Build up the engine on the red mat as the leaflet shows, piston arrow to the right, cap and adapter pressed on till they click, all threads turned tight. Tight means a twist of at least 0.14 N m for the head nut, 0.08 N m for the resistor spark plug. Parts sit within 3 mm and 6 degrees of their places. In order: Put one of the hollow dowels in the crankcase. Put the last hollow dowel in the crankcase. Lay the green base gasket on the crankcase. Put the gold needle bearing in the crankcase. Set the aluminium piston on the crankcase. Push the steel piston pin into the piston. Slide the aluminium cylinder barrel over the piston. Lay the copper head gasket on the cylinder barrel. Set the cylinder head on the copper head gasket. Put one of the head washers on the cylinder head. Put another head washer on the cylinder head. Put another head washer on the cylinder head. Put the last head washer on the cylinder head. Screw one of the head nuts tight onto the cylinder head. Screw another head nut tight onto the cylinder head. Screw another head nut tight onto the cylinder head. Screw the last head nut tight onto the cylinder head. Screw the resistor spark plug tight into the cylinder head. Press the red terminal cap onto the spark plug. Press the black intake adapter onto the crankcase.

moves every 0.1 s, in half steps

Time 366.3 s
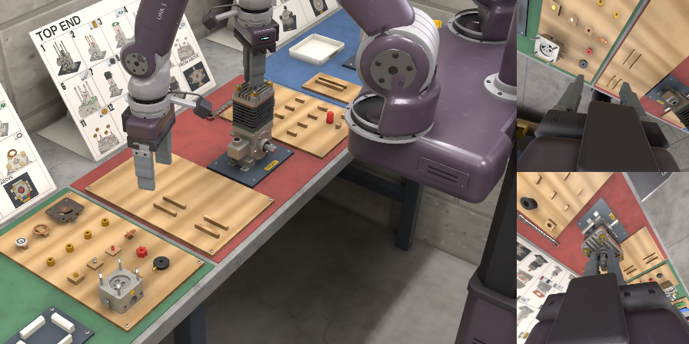C536 R498680568501600500530500405018e543569560 L455688499499600500526500596068e488569490

R503498501500590500500
R503498501501544502500
hold
hold
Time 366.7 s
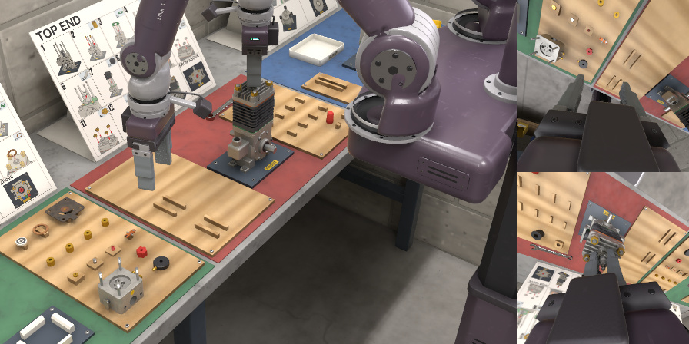C536 R498680567500600500500500400018e543569560 L455688499499600500526500596068e488569490

R502498499500500500510
R502498499500500500508
hold
hold
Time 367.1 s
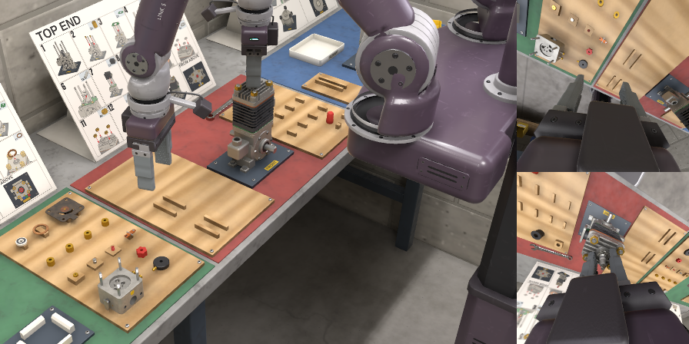C536 R498680567500600500500500400026e543569559 L455688499500600500526500596068e488569490

R503498501500492500500
R504498502500452500500
R504498502500408500500
R504498500500388500500
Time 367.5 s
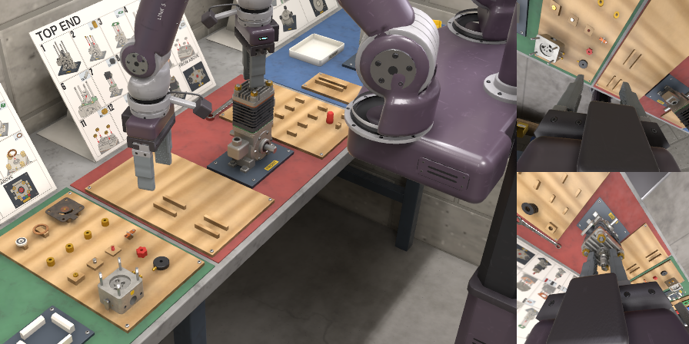C536 R498680568501600500544500410026e543569560 L455688499500600500526500596068e488569490

R504498500500384500500
R503498501498384501500
R503498501498384501500
R503498501500384500500
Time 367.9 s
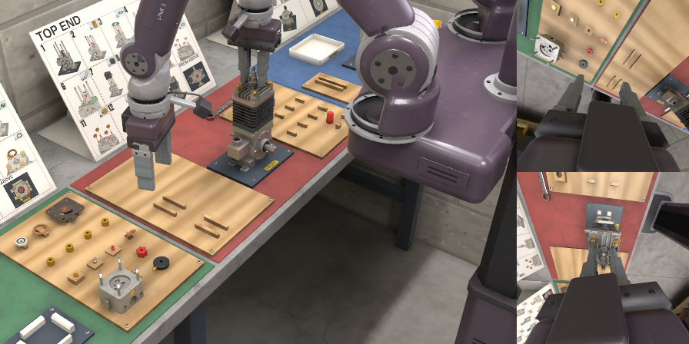C536 R498680567500600500597500477026e543569560 L455688499500600500526500596068e488569490

R503500501500384500500
R503500501500384500500
R503498501500384500500
R504498500500384500500
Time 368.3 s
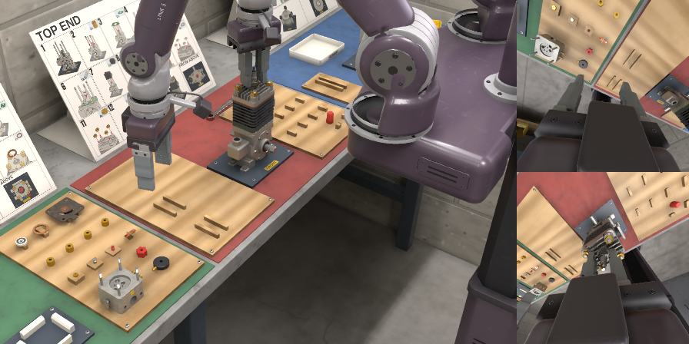C536 R498680567500600500580500560026e543569560 L455688499500600500526500596068e488569490

R504498500500384500500
R503498501500384500500
R503498501500384500500
R503498501500386500500
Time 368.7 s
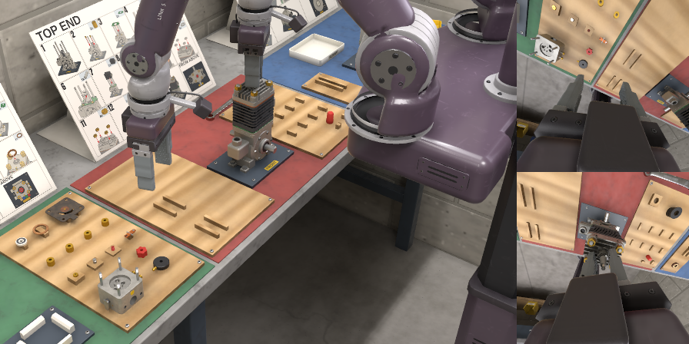C536 R498680567500600500506500600026e543569560 L455688499500600500526500596068e488569490

R503498501500386500500
R503498501500384500500
R503498501501384502500
R503498501501384502500
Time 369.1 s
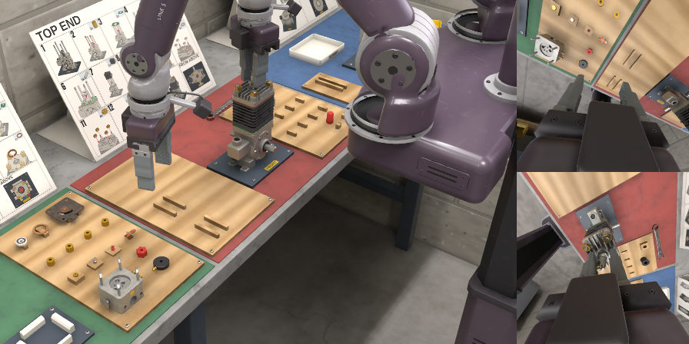C536 R498680568500600500427500569026e543569560 L455688499500600500526500596068e488569490

R504498500500384500500
R504500500500384500500
R503500501500384500500
R503498501500384500500
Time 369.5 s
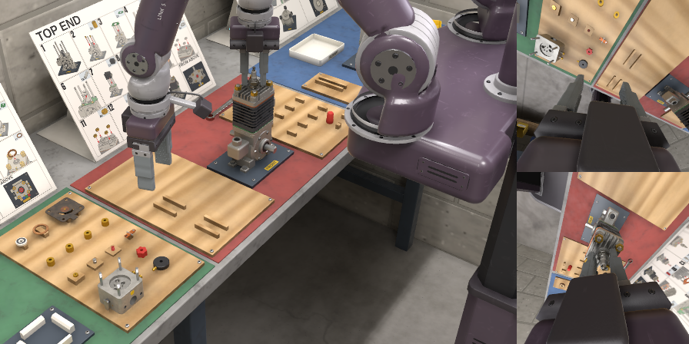C536 R498680567501600500401501488026e543569560 L455688499500600500526500596068e488569490

R503498501500394500483
R503498501501434502500
R503498501501476502500
hold
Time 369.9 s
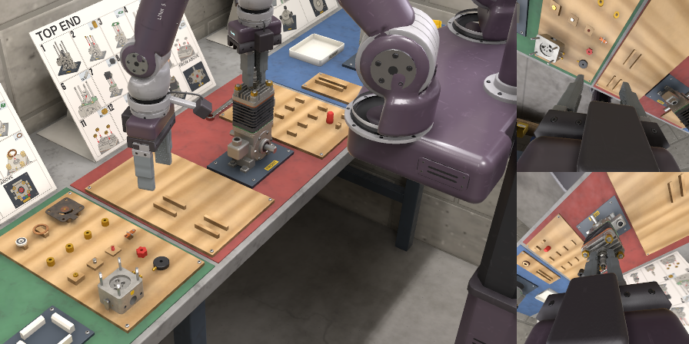C536 R498680567500600500414500450018e543569559 L455688499499600500526500596068e488569490

R503498501500508500500
R503498501498550501500
R503498501498592501500
R503498501500612500500
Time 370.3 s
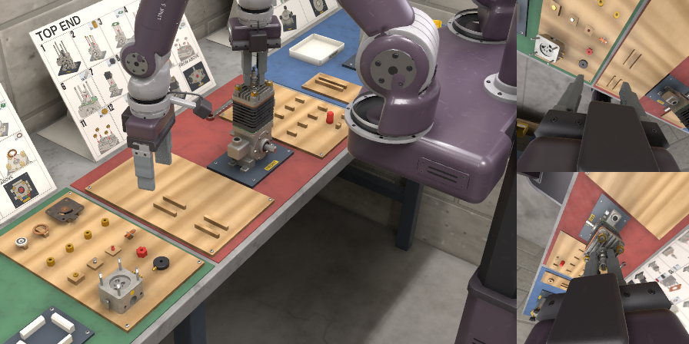C536 R498680567500600500400500494018e543569560 L455688499500600500526500596068e488569490

R503498501500616500500
R503498501500616500500
R503498501500616500500
R503498501500616500500
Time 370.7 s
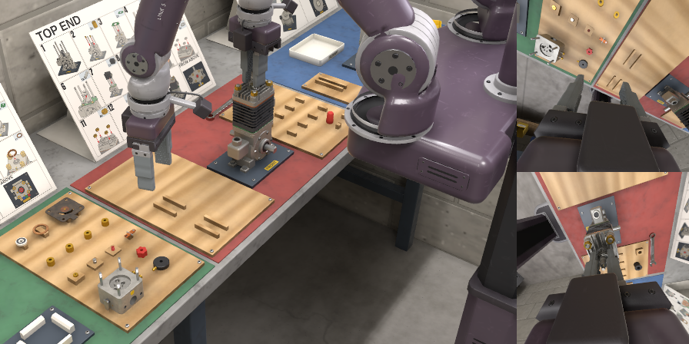C536 R498680567500600500431500573018e543569560 L455688499500600500526500596068e488569490

R503498501500614500500
R503498501500614500500
R503498501500616500500
R503498501500616500500
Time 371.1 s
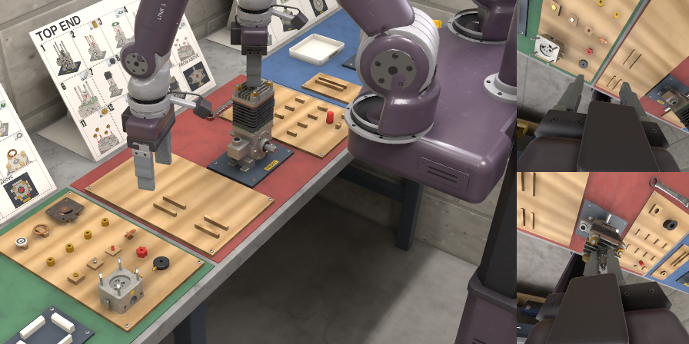C536 R498680568501600500511500599018e543569559 L455688499500600500526500596068e488569490

R503498501498616501500
R503498501498616501500
R503498501500616500500
R503498501500616500500
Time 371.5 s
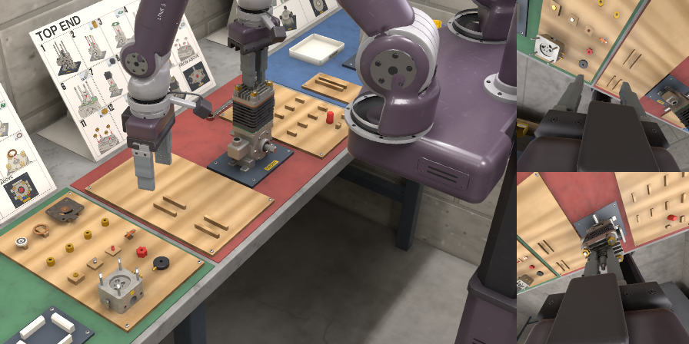C536 R498680568501600500583500555018e543570560 L455688499500600500526500596068e488569490

R503498501500616500500
R503498501500616500500
R503498501501616502500
R503498501501616502500
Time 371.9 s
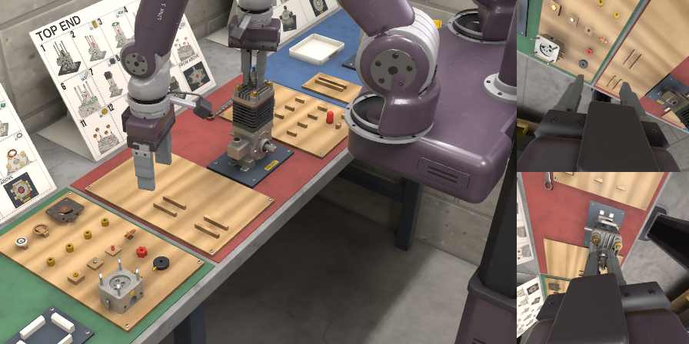C536 R498680568500600500596500472018e543570560 L455688499499600500526500596068e488569490

R503498501500616500500
R503498501500616500500
R503498501500616500500
R503498501500616500500
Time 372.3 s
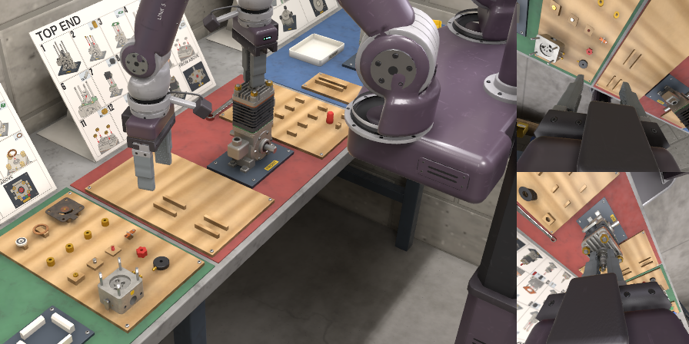C536 R498680568501600500540499408018e543570560 L455688499499600500526500596068e488569490

R503498501500608500500
R503498501500566500500
R503498501500524500500
hold
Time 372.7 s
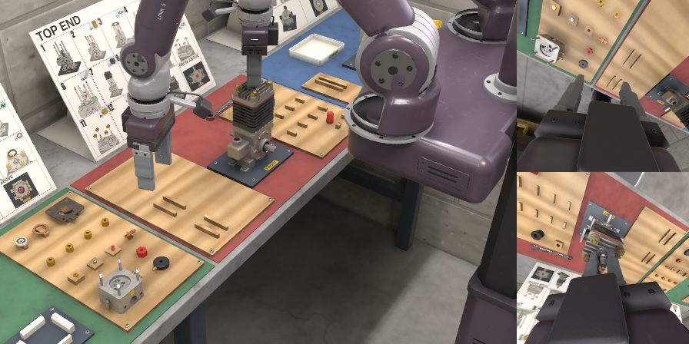C536 R498680568501600500500500400018e543570560 L455688499500600500526500596068e488569490

hold
R503498501500498500510
R503498501501498502508
hold
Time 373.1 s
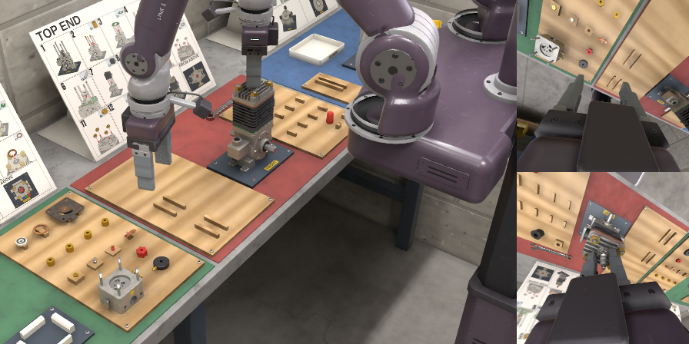C536 R498680568500600500500500400026e543569560 L455688499500600500526500596068e488569490

R504498500500500500500
R504498500499492498500
R503498501500452500500
R503500501500410500500
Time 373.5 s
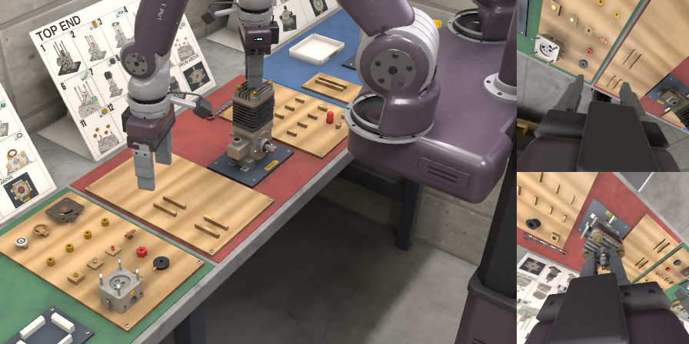C536 R498680568500600500525500403026e543569560 L455688499500600500526500596068e488569490

R504500500500388500500
R503498501500384500500
R503498501500384500500
R503498501500384500500
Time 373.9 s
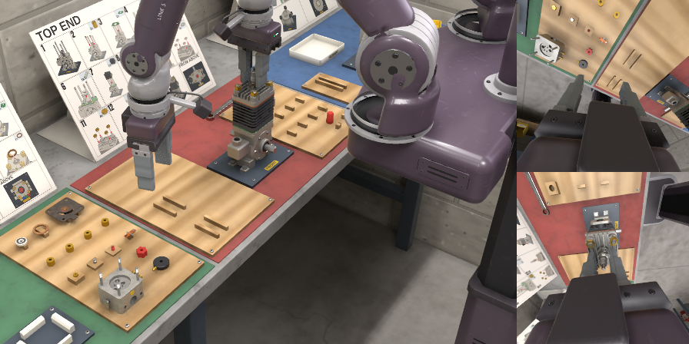C536 R498680568500600500590500456026e543570560 L455688499500600500526500596068e488569490

R503498501500384500500
R503498501500384500500
R504498500500384500500
R504498500500386500500
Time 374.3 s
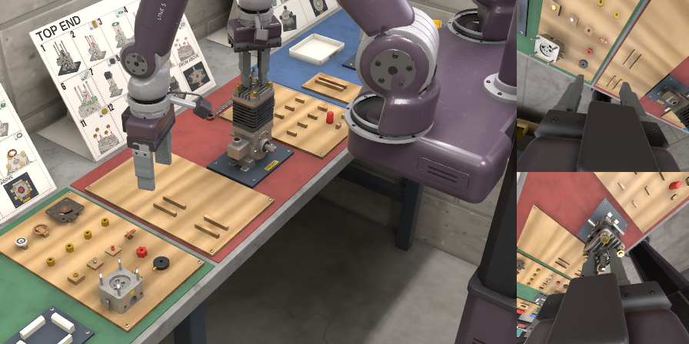C536 R498680567500600500591500541026e543569559 L455688499500600500526500596068e488569490

R503498501500386500500
R503498501499384498500
R503500501499384498500
R503500501500384500500
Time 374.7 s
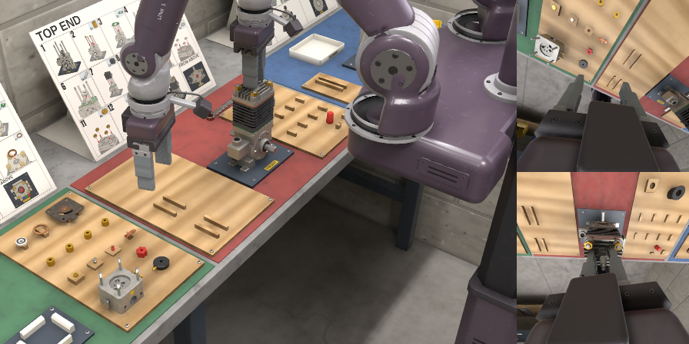C536 R498680567501600500528500596026e543570560 L455688499500600500526500596068e488569490

R503498501501384502500
R503496501500384500500
R504498500500384500500
R503500501500384500500
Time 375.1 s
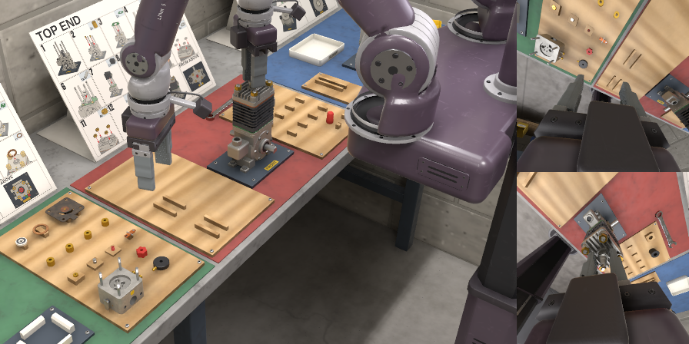C536 R498680567500600500444500583026e543569560 L455688499499600500526500596068e488569490

R503498501500384500500
R503498501500384500500
R503498501501386502500
R503498501501386502500
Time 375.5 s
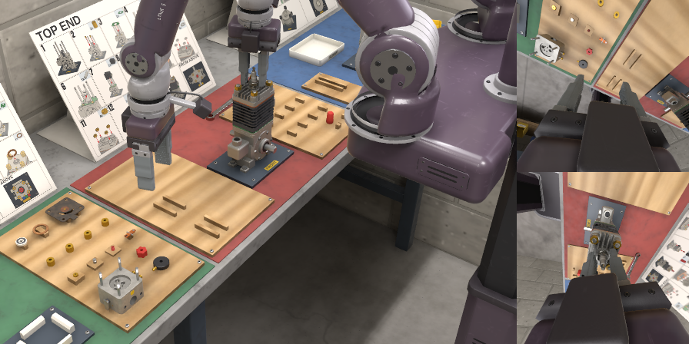C536 R498680568500600500401500511026e543570560 L455688499500600500526500596068e488569490

R504498500500384500500
R504498500500392500483
R503498501500432500500
R503498501500476500500
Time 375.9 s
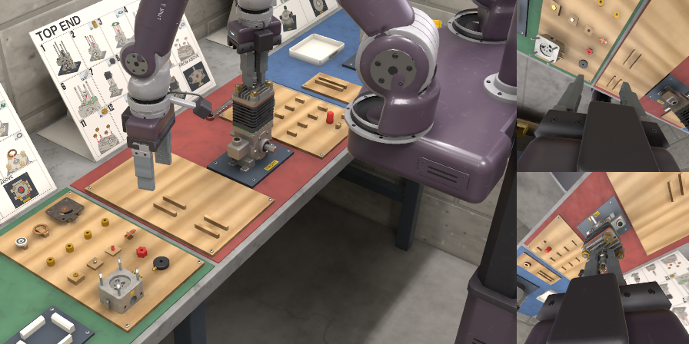C536 R498680567501600500413501450018e543569560 L455688499500600500526500596068e488569490

hold
R503498501500510500500
R503498501500550500500
R503498501500592500500
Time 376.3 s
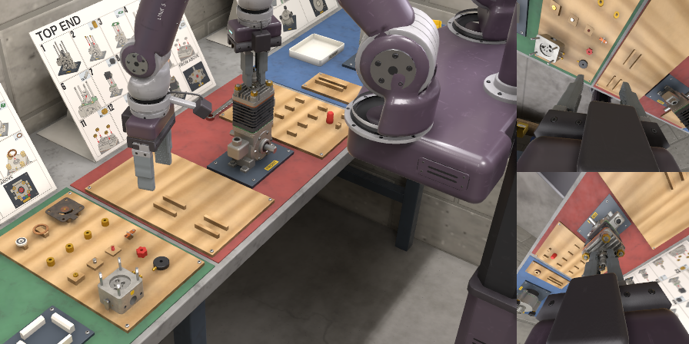C536 R498680567501600500404501473018e543569560 L455688499500600500526500596068e488569490

R503500501500612500500
R503500501500616500500
R503498501500616500500
R503498501500618500500
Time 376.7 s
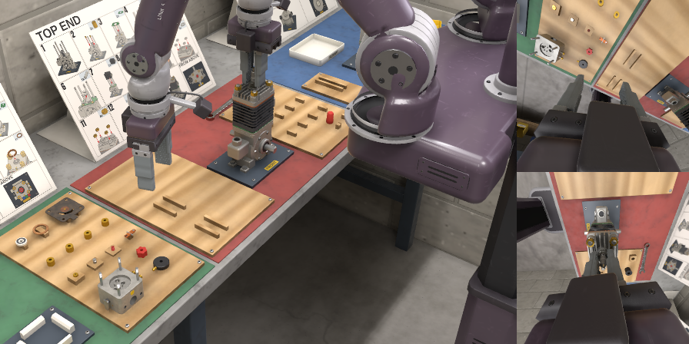C536 R498680567501600500417501556018e543570560 L455688499500600500526500596068e488569490

R503498501500618500500
R503498501500616500500
R503498501500616500500
R503498501500616500500
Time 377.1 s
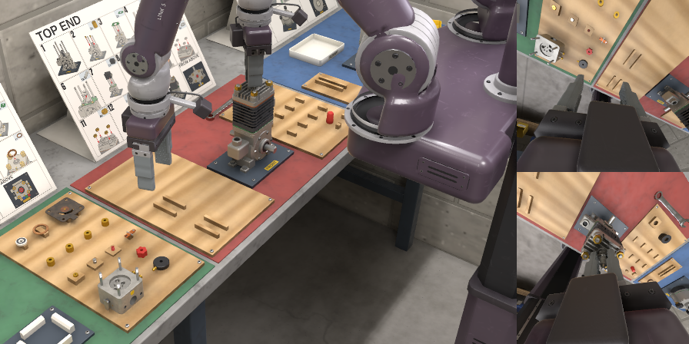C536 R498680567501600500491500600018e543570560 L455688499500600500526500596068e488569490

R503498501500616500500
R503498501500616500500
R503498501500618500500
R503498501500618500500
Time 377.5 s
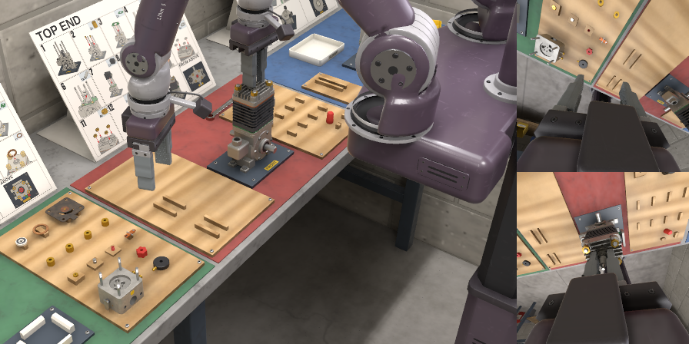C536 R498680568500600500571500570018e543570560 L455688499499600500526500596068e488569490

R503498501500616500500
R503498501500616500500
R503498501500616500500
R502498499500616500500
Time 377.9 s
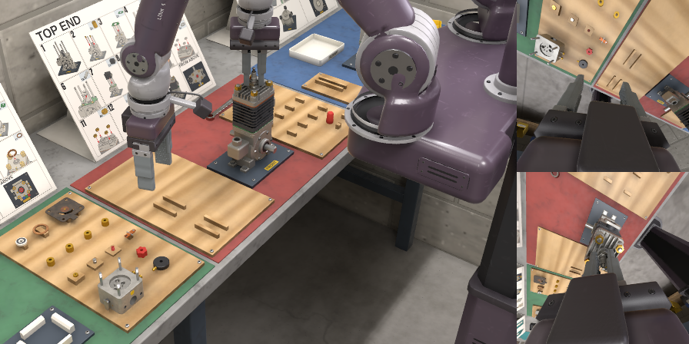C536 R498680568500600500600500491018e543570560 L455688499499600500526500596068e488569490

R502498499500618500500
R502498499500616500500
R502498499500606500500
R502498499500596500500
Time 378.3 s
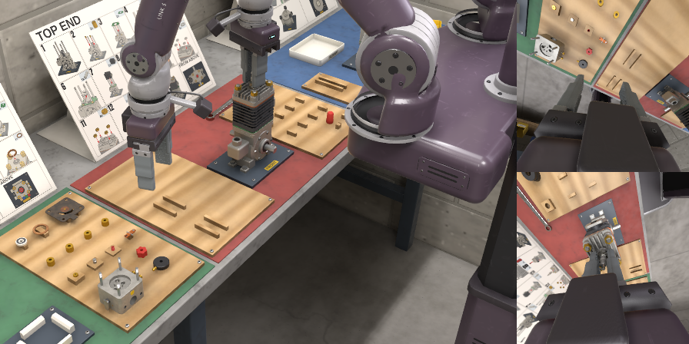C536 R498680568501600500561499421018e543570560 L455688499499600500526500596068e488569490

R502498499500582500500
R503498501500568500500
R504498500500542500500
hold
